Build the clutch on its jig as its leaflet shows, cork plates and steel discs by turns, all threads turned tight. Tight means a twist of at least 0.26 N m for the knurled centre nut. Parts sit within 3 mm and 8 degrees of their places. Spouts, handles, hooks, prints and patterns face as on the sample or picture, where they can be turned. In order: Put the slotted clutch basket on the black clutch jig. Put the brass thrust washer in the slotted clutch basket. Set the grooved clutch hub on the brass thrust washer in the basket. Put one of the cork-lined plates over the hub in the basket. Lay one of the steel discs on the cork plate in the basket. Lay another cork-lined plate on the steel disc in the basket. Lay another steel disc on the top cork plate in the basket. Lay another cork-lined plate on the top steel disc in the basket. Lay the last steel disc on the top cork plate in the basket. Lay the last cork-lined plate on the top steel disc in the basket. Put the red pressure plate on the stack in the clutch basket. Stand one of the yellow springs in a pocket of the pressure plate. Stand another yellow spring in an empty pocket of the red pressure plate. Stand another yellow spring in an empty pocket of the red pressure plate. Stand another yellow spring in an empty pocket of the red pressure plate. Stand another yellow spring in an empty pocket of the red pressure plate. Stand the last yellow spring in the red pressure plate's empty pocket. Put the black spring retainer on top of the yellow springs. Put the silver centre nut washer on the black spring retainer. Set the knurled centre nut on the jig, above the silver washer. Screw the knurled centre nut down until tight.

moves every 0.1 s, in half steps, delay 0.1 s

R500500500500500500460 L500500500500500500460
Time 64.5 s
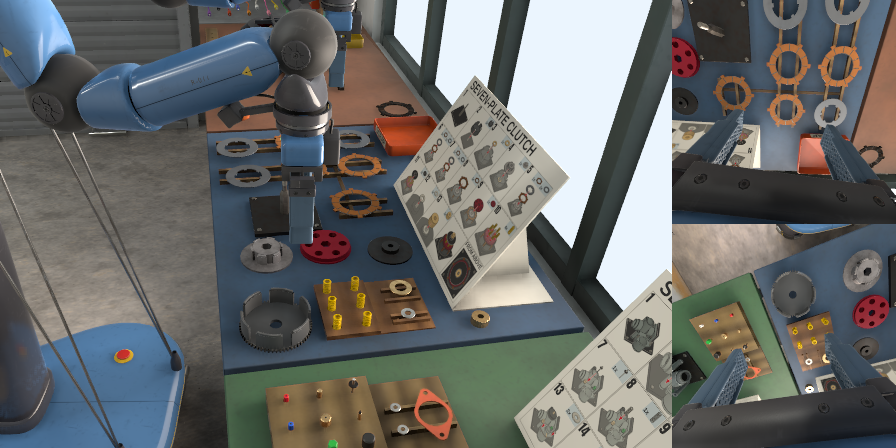C535 R494619423500600500495500600094e418584437 L504619550500600500495500600094e426577551

R494500504501500498460 L493500501500500500460
R483500510503498497460 L481498503499500497460
R465500522504498495460 L458500506496502494500
R444500535506498492460 L433500509494504493460
R427500545510496487468 L415500511493504491460
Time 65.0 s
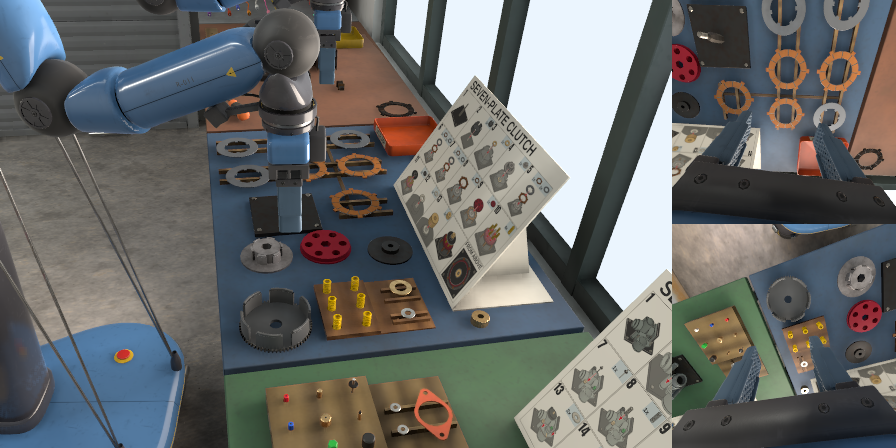C535 R488619427503600502494498600053e414586438 L498619551503600498496502600068e421580552

R415500551513494486500 L403500513492504488467
R410500553513494486500 L399502513490504487500
R411502556513494486500 L401502512489504489500
R419502552512494488500 L401502512491504490500
R428502546511496489500 L401502512492504488500
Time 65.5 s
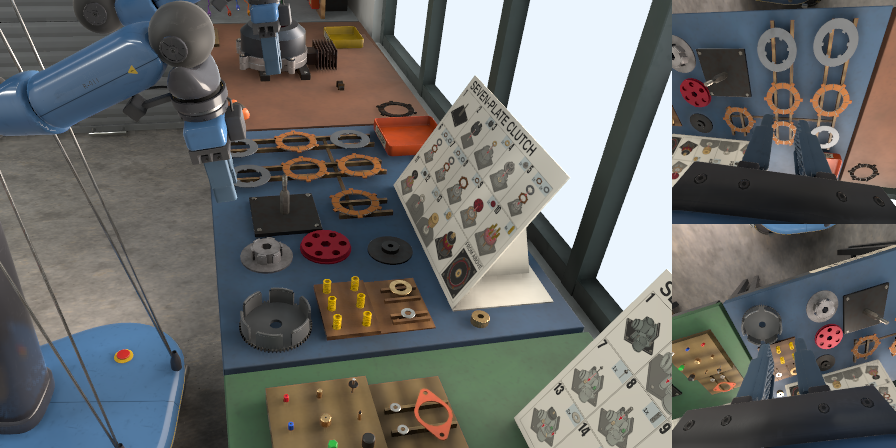C535 R464620441516598514487488598028e385593444 L471619554514598489500511599028e392591554

R444502535510496491500 L406502512491504490500
R462502523 L415502511493504491500
R482500512503498497500 L436502507494502493500
L461502505497502497500
L481502503499502497500
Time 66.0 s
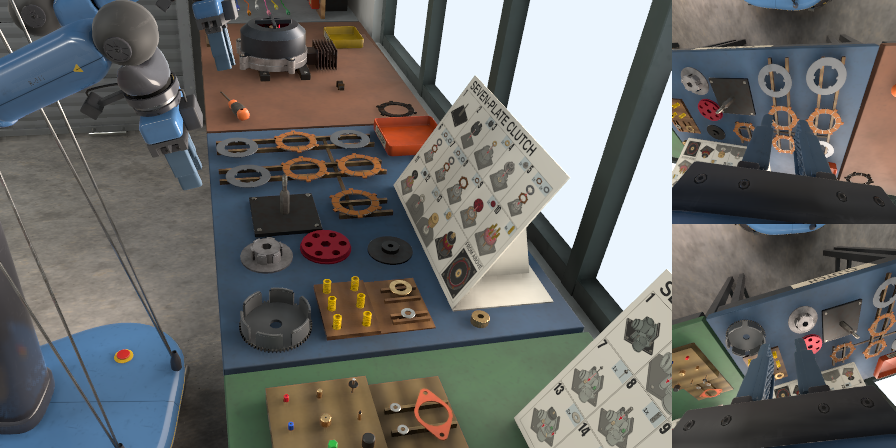C535 R453620448522595520484483597028e367592446 L449620557523596482505517598028e364592550

hold
L500500500
hold
hold
hold
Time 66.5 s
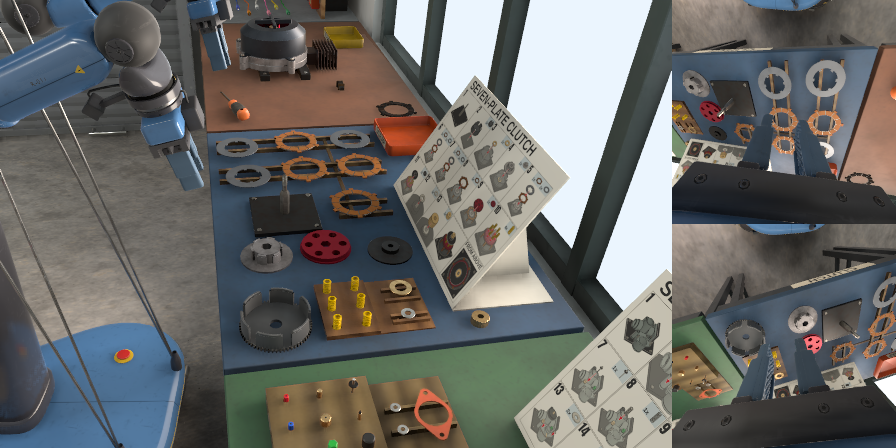C535 R454620448522595521484483597028e367592447 L447620557524595482506517598028e361592549

hold
R500500500 B505501501
B512502504
B520503506
B527504508
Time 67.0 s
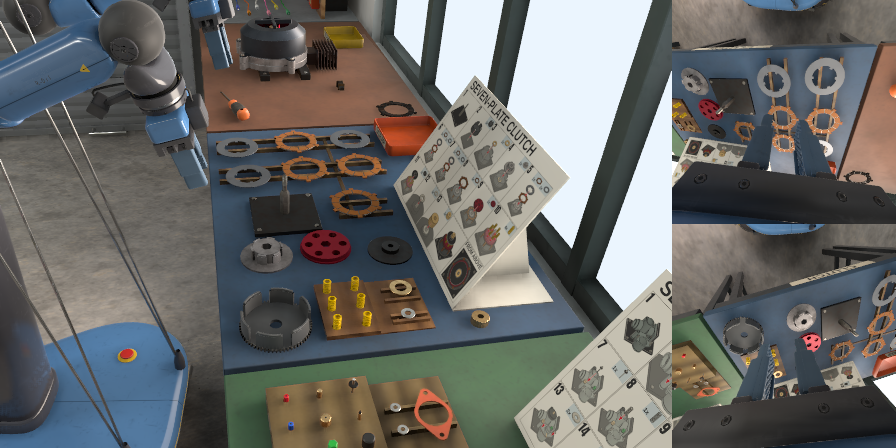C535 R456619449522595521483483597028e369592447 L449619558524595483505517598028e363592549

L508504501499500502500 B533505509
B536505510
B536505511
B536506511
B534505510
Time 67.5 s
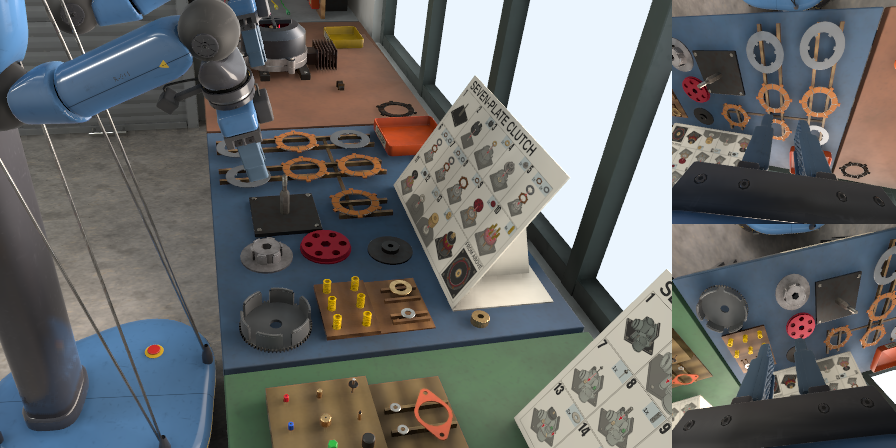C535 R480620458520595522479483596028e393592452 L469620567524596483501517599028e383592554

B529504509
L497498501 B524504507
B518503505
B510501503
hold
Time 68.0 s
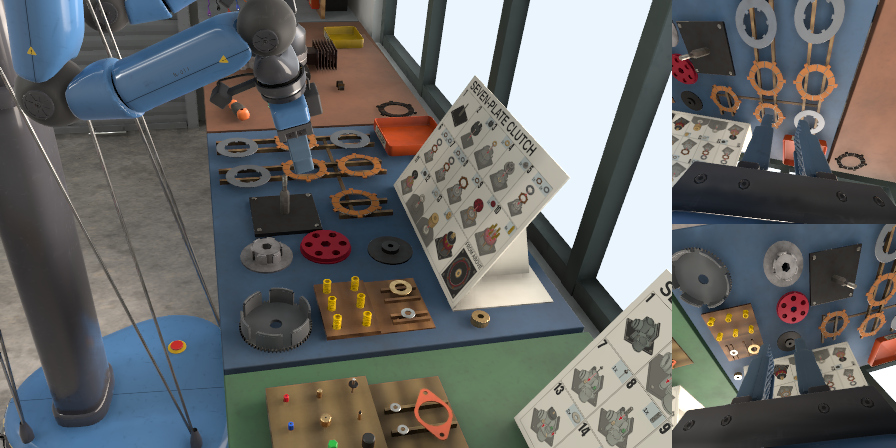C535 R493620463520596522477483596028e405592456 L479620572524596484498517598028e392592557

hold
hold
hold
hold
hold
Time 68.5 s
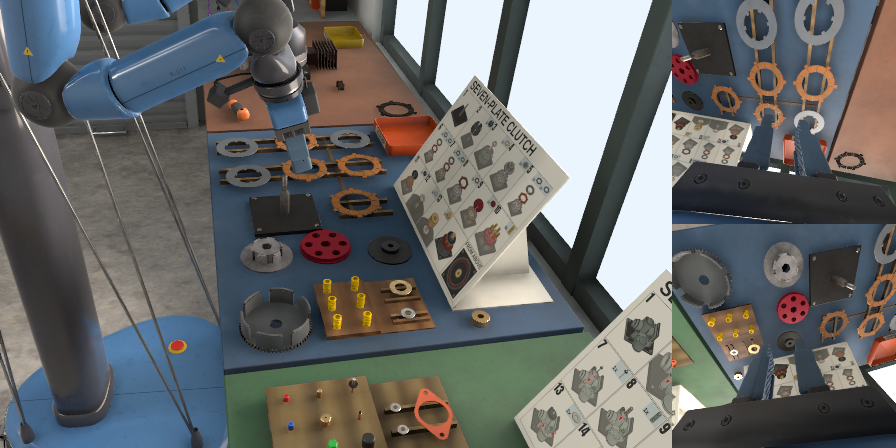C535 R492620463520595522476483596028e406592456 L477620572525595484498517599028e393592557

R501510492499502502500 B500500500
R494520478497504503500
R488538458495508507500
R484554441494512508500
R485566428492516509500
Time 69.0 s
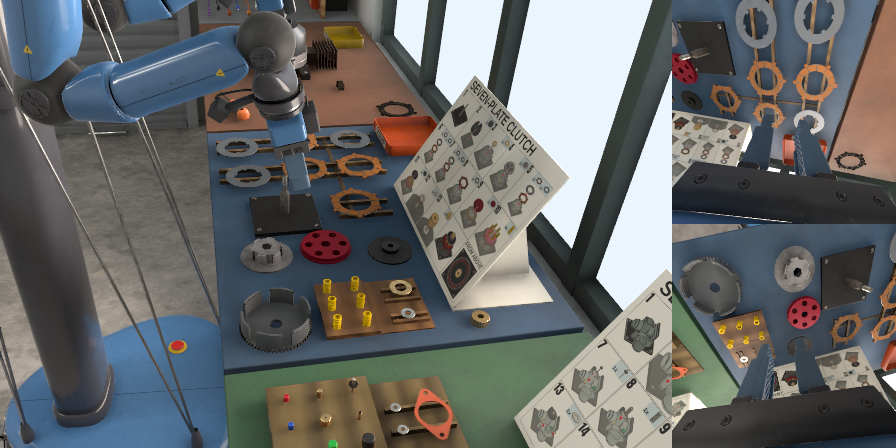C535 R491626456517597519482484597028e405592456 L478620572525596484498517598028e393592557

R485574424491516511500
R485576422490516513500
R484576419488516512500
R482574419488516512500
R482574420489516511500
